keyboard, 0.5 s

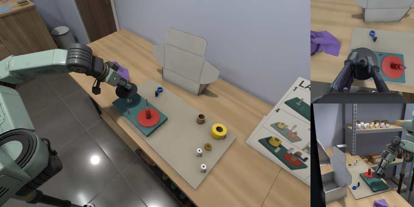R -150 482 504, 35 84 41, 77 -1 -64, 22. Base. Camera 629, -3 77 63, 100 4 0

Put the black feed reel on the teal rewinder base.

> f20 w1 x22
